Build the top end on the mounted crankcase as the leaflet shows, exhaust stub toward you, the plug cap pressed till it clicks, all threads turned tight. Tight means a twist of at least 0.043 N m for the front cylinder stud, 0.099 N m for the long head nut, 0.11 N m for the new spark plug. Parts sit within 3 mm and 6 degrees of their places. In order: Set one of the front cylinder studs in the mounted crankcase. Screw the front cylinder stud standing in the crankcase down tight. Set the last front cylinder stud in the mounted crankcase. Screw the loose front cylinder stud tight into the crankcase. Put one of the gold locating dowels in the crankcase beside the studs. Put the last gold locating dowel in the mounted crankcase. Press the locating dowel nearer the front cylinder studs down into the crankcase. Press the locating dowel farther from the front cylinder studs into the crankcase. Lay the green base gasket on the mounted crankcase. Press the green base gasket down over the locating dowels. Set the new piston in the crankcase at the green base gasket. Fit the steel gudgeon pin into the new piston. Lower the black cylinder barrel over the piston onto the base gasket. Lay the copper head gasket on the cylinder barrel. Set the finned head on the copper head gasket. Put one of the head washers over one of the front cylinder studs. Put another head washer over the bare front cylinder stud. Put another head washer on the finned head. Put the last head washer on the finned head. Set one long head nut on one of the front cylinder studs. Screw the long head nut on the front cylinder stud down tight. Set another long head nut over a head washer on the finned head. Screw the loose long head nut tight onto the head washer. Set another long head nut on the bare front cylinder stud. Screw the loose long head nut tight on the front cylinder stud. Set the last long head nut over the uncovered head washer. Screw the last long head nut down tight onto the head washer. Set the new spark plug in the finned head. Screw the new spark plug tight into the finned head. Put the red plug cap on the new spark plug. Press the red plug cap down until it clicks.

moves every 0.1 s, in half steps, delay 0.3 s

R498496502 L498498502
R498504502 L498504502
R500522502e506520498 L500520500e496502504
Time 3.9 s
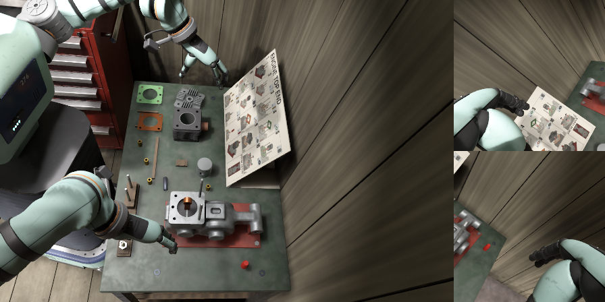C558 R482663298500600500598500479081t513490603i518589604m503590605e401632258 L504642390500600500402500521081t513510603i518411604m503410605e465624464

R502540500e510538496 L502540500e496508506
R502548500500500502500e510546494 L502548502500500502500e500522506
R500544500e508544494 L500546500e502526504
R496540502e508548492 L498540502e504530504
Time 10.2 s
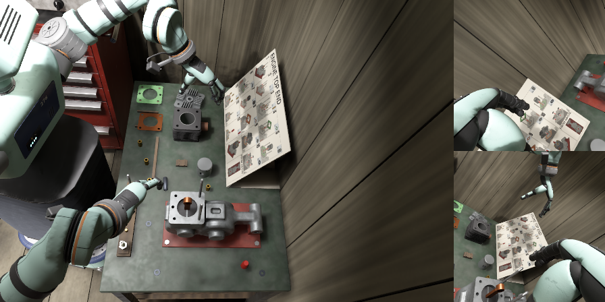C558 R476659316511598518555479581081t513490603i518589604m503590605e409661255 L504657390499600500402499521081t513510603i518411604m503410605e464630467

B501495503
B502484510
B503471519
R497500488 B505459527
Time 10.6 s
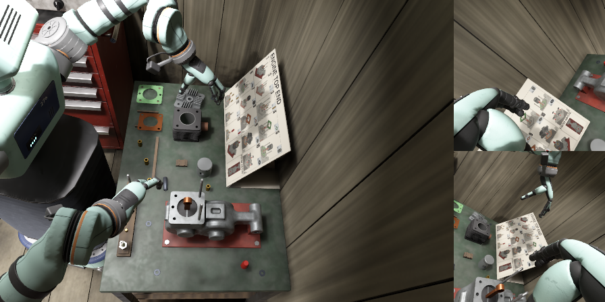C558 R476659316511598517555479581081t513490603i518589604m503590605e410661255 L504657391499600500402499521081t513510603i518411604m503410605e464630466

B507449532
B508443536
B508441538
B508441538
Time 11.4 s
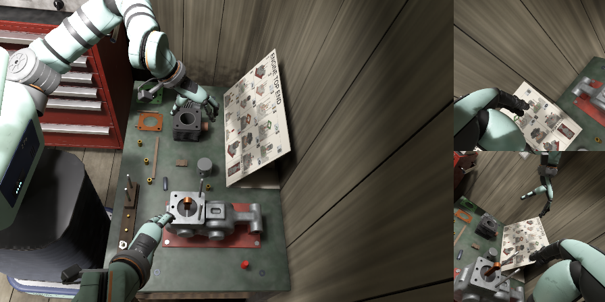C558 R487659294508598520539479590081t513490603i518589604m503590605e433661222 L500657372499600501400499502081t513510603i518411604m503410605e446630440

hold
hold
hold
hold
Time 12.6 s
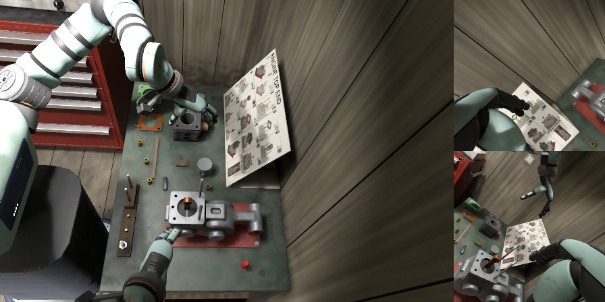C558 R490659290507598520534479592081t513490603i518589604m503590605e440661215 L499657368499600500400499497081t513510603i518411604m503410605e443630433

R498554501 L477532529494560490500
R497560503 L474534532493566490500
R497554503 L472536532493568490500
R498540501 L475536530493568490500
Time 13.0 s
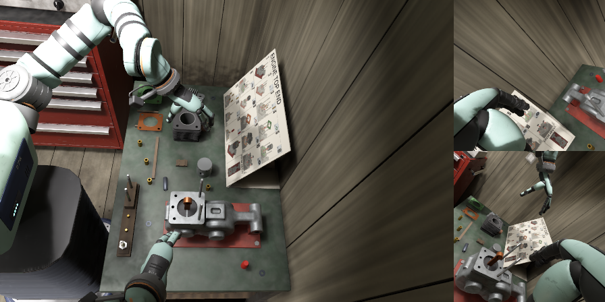C558 R490667289507598520534479592081t513490603i518589604m503590605e438666213 L497662372504600497404505527081t513510603i518411604m503410605e439639444

R498520499 L475536528493570490500
L477536529493568490500
L480532528492560492500
L481526522494550492500
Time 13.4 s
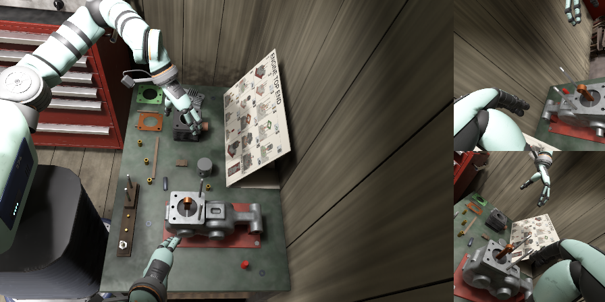C558 R490676290507598520534479592081t513490603i518589604m503590605e436671212 L491671378508599488431514571081t513510603i518411604m503410605e429651455

L488514513497528495500
L495502503498510499500
hold
hold
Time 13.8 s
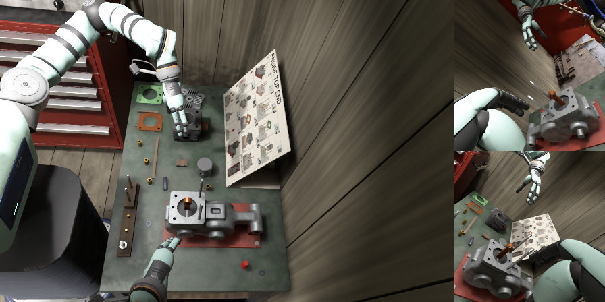C558 R490676290507598520534479592081t513490603i518589604m503590605e437671212 L488677382509598481460521589081t513510603i518411604m503410605e424658459

hold
L498498501
E502499
E513490
E528477
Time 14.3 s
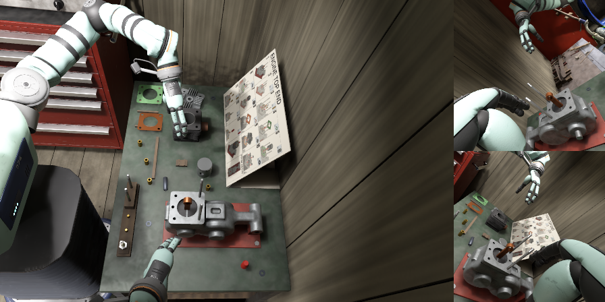C558 R490676290507598520534479592081t513490603i518589604m503590605e437671212 L488677382508598480461521590081t513510603i518411604m503410605e425658459

E534472
E526478
hold
hold
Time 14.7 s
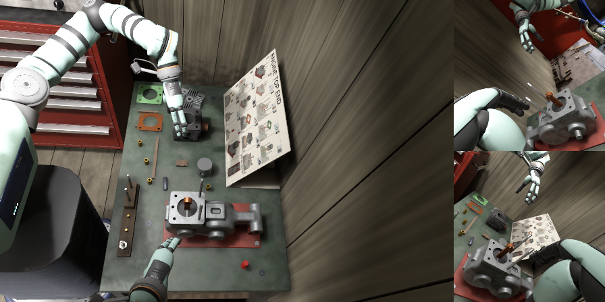C558 R490676290507598520534479592081t513490603i518589604m503590605e437671212 L488677382508598480461521590081t513510603i518411604m503410605e425658459

hold
hold
hold
hold
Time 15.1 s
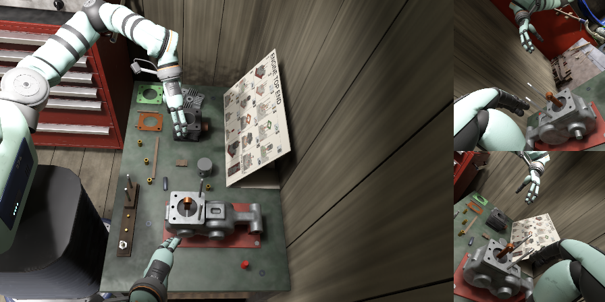C558 R490676290507598520534479592081t513490603i518589604m503590605e437671212 L488677382508598480461521590081t513510603i518411604m503410605e425658459

hold
Li499500500m500507500
Li497500500m500525495
Li496500500m501545478
Li496500500m502545461
Lm501528463
Lm500510478
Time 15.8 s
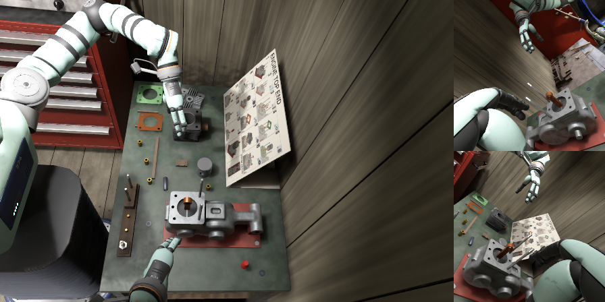C558 R490676290507598520534479592081t513490603i518589604m503590605e437671212 L488677382508598480461521590074t513510603i515411604m504435600e425658459

Lm501502494
Lm500501497
L493502497502502501500t500497501i500504501
L476524485504512500500t500492501i500508499
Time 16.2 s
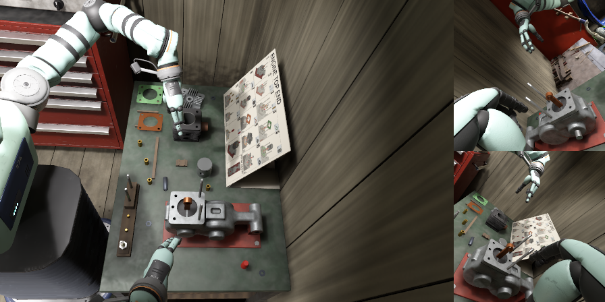C558 R490676290507598520534479592081t513490603i518589604m503590605e437671212 L488677382508598480461521590060t513511603i513412604m505463565e425658459

L457548473506522501500t500489497i500512492m500500499
L442570462508532501500t500488493i500510490
L432584455511538500500t500489488i500510487
L427588453511540500500t500490488i500510492
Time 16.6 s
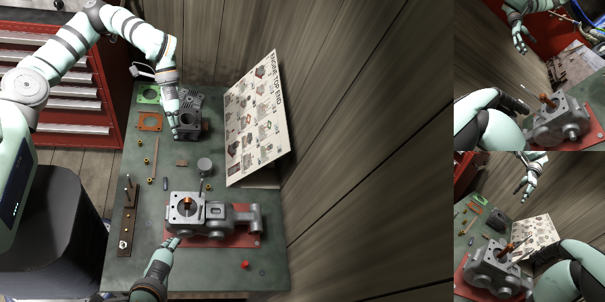C558 R490676290507598520534479592081t513490603i518589604m503590605e437671212 L483683379506598483469518593048t513503604i513422604m505464563e425660459

L425586452510540502500t501488492i501510495
L427586453510540502500t501489496i501509499e535544480
L432582455511538500500t501490499i501505500
L443566465508532501500t500497499i500505500
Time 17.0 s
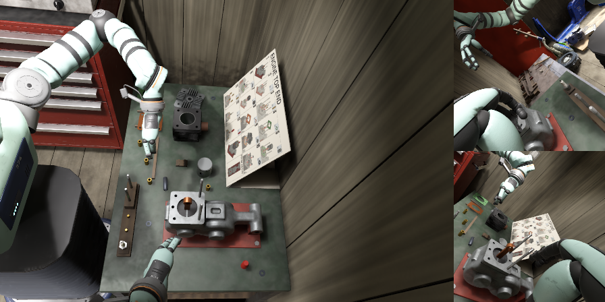C558 R490676290507598520534479592081t513490603i518589604m503590605e437671212 L468702369502599489498511599028t513490592i513435592m505464563e429669457

L456546475506522501500
L476522485502512501500t500501500i500503500
Lt500499500
L499498502500500500500t500497500
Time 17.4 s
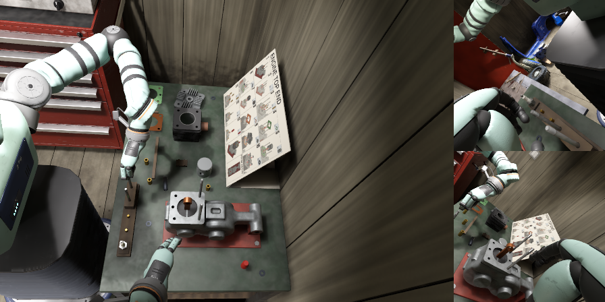C558 R490676290507598520534479592081t513490603i518589604m503590605e437671212 L456718361499600496521504598017t514482590i514442591m505464563e436677453

Lt500497500
Lt500495499i501506498m500500499
Lt500498500i500501500m500499500
Lt501496499i501504498m500500499
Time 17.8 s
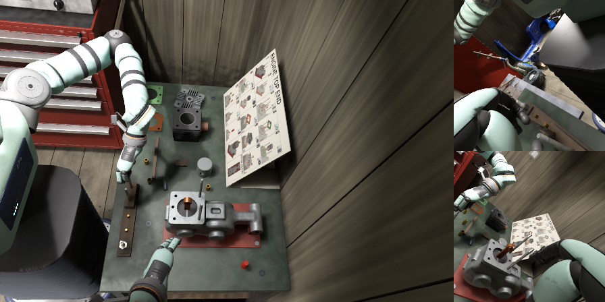C558 R490676290507598520534479592081t513490603i518589604m503590605e437671212 L455719361499600496523504597014t514480590i514443592m505464562e437678452

Lt500500501i499497501m500500501
L496496500
L496494500
Lt500501500i500499500
hold
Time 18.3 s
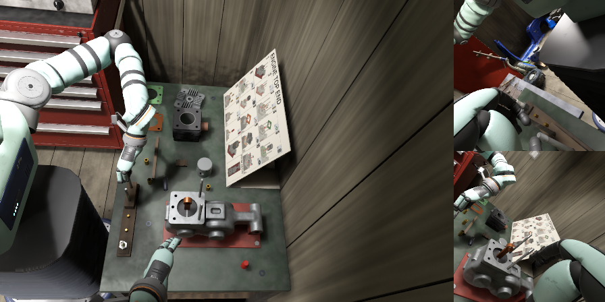C558 R490676290507598520534479592081t513490603i518589604m503590605e437671212 L455719361499600496523504597010t514477590i515445591m505464562e436678452

hold
L500518500
L502536501
L500534500
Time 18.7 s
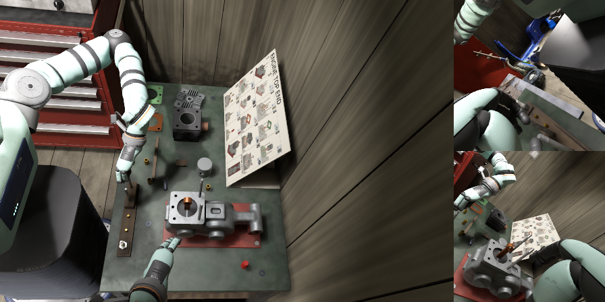C558 R490676290507598520534479592081t513490603i518589604m503590605e437671212 L455718361499600496523504597012t514478590i514443591m505464563e436678452

L498526499
L497512501
L497502501
hold
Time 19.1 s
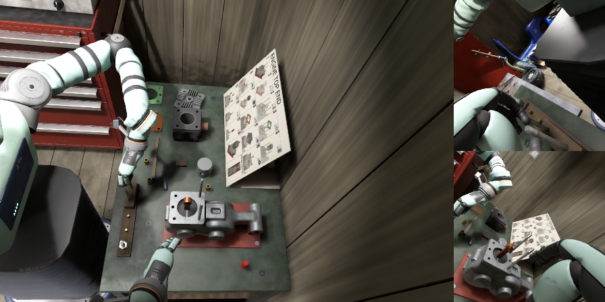C558 R490676290507598520534479592081t513490603i518589604m503590605e437671212 L455726361499600496523504597012t514478590i514443591m505464563e436683452

Lt500497500i500502500
Lt500495500i500505500
hold
Li501505500
Li501505500
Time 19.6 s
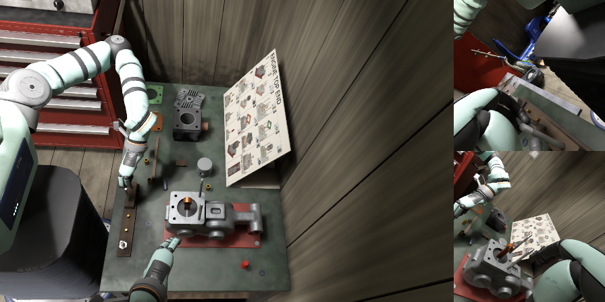C558 R490676290507598520534479592081t513490603i518589604m503590605e437671212 L455726361499600496523504597010t514477590i514444591m505464563e436683452

Li501505500
Lt500498500i500505500
Li500505500
Lt500497500i500505500
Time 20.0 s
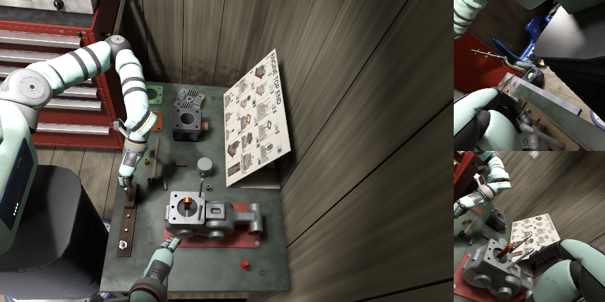C558 R490676290507598520534479592081t513490603i518589604m503590605e437671212 L455726361499600496523504597003t514473590i515450592m505464563e436683452

Lt500496500i500503500
Lt501497498i501502498m500500499
Lt501494497i501505496m500500497
Lt502492495i502508494
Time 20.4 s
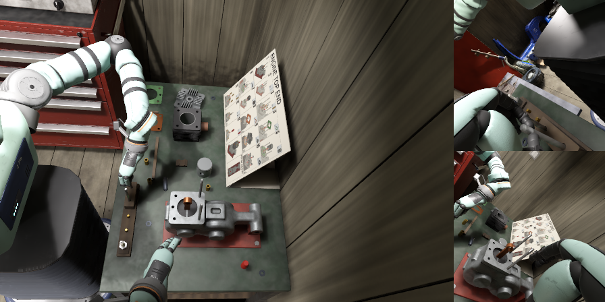C558 R490676290507598520534479592081t513490603i518589604m503590605e437671212 L455726361499600496523504597000t514472591i516454592m505464563e436683452

Lm500500497
Lt501491496i501509495m500500497
Li500509495
Lm500500497
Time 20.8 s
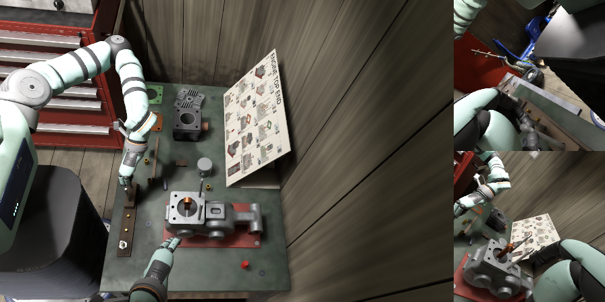C558 R490676290507598520534479592081t513490603i518589604m503590605e437671212 L455726361499600496523504597000t515470590i517455591m505464560e436683452

L497492501
L497472501
L500450500t503491495m500500498
L506438496500496500500
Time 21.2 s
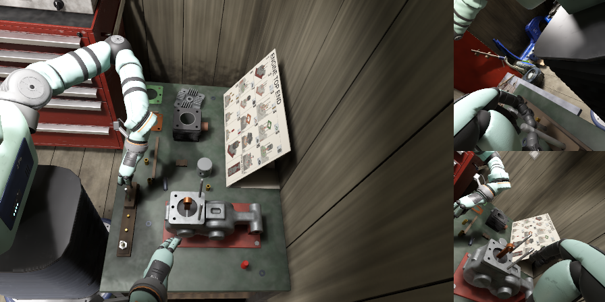C558 R490676290507598520534479592081t513490603i518589604m503590605e437671212 L455726361499600496523504597000t514470590i518455592m505464557e436683452

L512432492500490500500
L524428489500480500500m500499498
L535426485500472500500
L538424482500470500500
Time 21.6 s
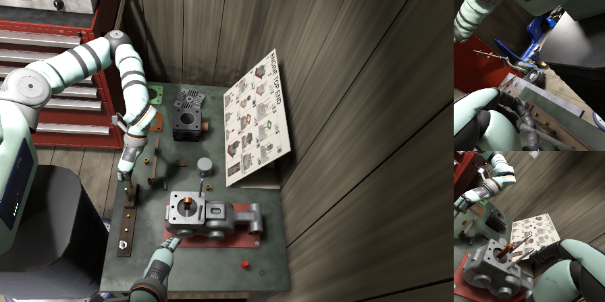C558 R490676290507598520534479592081t513490603i518589604m503590605e437671212 L456715360499600496521504598000t515470590i518455592m505464555e438675452

L541424481500470500500
L542426479498470499500
L544430480498470499500
L554440476500468500500
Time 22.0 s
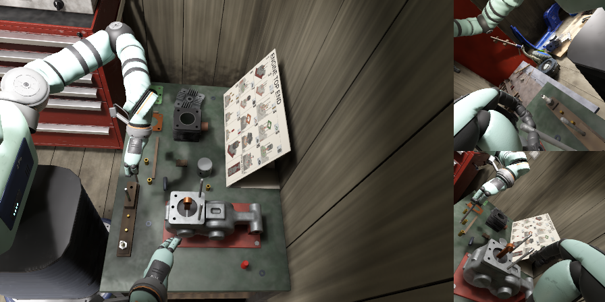C558 R490676290507598520534479592081t513490603i518589604m503590605e437671212 L464699357500600496500504600000t515470590i517455592m505463553e442665448

L563454471500466500500
L571474467499468497500
L571492467499470497500
L559510473501476498500
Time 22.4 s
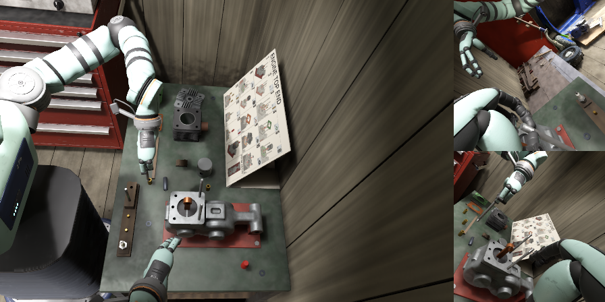C558 R490676290507598520534479592081t513490603i518589604m503590605e437671212 L476686351500600496477504597000t515470590i517455592m505463553e447657442

L542524483501482498500
L521518492499490497500
hold
hold
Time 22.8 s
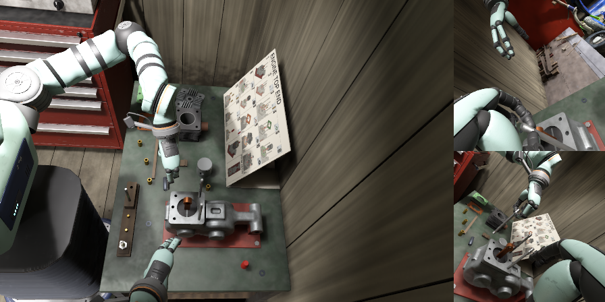C558 R490677290507598520534479592081t513490603i518589604m503590605e437671212 L490686345501600497458503590000t515470590i517455592m505463553e453657434

hold
hold
L499502502497500497500
L501504503495500496500
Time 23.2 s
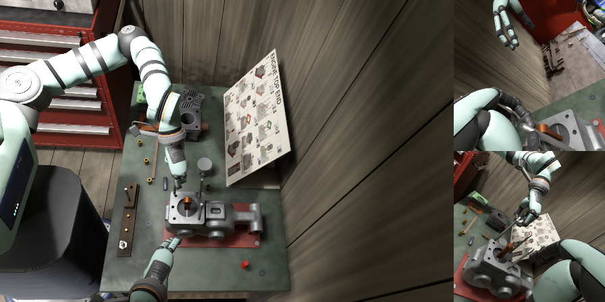C558 R490676290507598520534479592081t513490603i518589604m503590605e437671212 L492687344502600496455504589000t515470590i517455592m505463553e454658434

L498502504
hold
hold
hold
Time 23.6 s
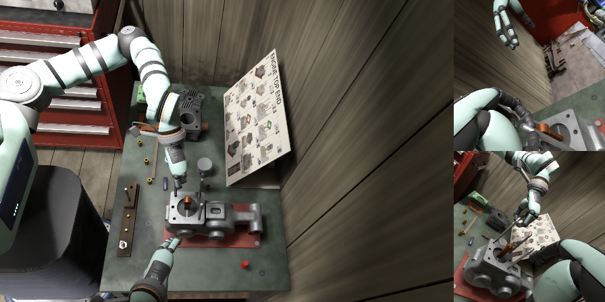C558 R490677290507598520534479592081t513490603i518589604m503590605e437671212 L493688344504600494455507589000t515470590i517455592m505463553e453659435

L498502499
L498506499501500498500
L497506501
L497506501
hold
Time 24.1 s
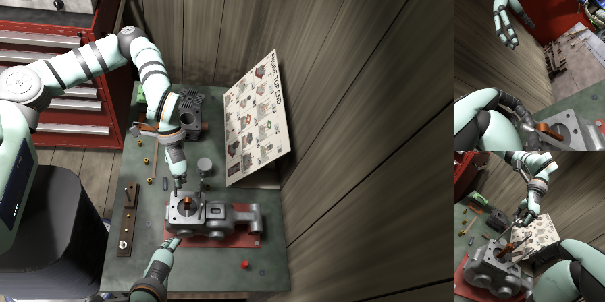C558 R490676290507598520534479592081t513490603i518589604m503590605e437671212 L493689344504600494455507589000t515470590i517455592m505463553e453660435

hold
hold
L497500501t503487493i501513491
L497502501500508500500t504486492i502514490
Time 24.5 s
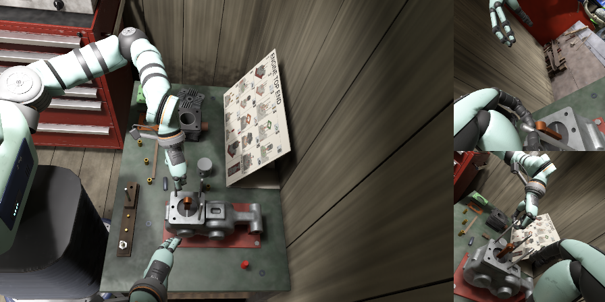C558 R490676290507598520534479592081t513490603i518589604m503590605e437671212 L493691344504600495455507589000t515470590i517455592m505463553e453660435

L496502500503544503500t504485492i502515490
L496498500505580504500
L496498500503598503500i503514490
L496498500502604501500
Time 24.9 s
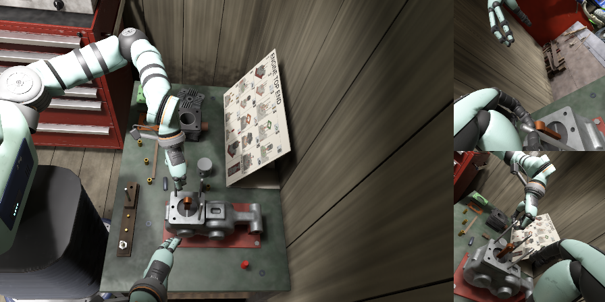C558 R490676290507598520534479592081t513490603i518589604m503590605e437671212 L492691344504600495462506592000t515470590i516455592m505463553e454662434

L496498500500604500500
L495498502498588499500t502489494i503512493
L497498503498508499500t501496498i501504498
L498498504503426499500t500501500i500499500
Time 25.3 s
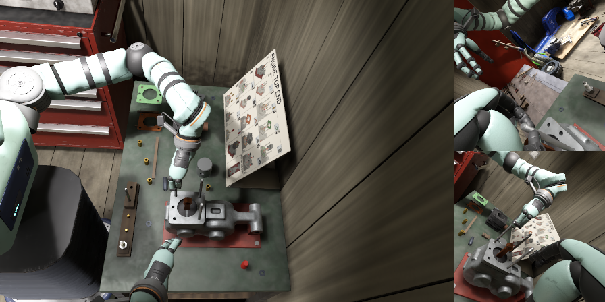C558 R490677289507598520534479592081t513490603i518589604m503590605e437671212 L492691344498600497534504594000t516470590i516455592m505463553e462667420

L497498507503390499500t500501500i500498500
L498498506499382497500t500502500i500498500
L498498504498380499500t500503500i500498500
L498496504498380499500t500504500i500497500
